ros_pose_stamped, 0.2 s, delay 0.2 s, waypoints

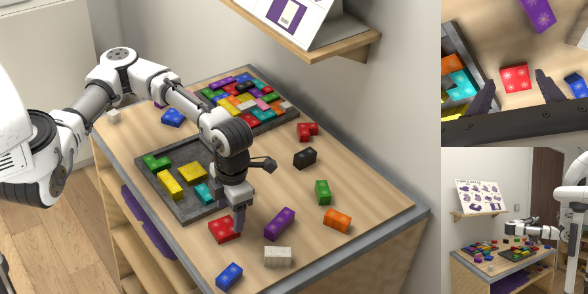R 598 -132 65, 0 0 -100, -10 -99 0, 69. Base. Camera 148 -792 953, 41 64 -65, 84 -54 0
pose: {position: {x: 0.5978, y: -0.1316, z: 0.0651}, orientation: {x: -0.999, y: 0.051, z: 0.001, w: 0.002}}
gripper: {position: 0.0691}
base: {forward: 0.0000, left: 0.0000, turn_left: 0.000}

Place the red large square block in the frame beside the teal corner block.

pose: {position: {x: 0.5977, y: -0.1316, z: 0.0432}, orientation: {x: -0.999, y: 0.051, z: 0.001, w: 0.002}}
base: {forward: 0.0000, left: 0.0004, turn_left: -0.001}
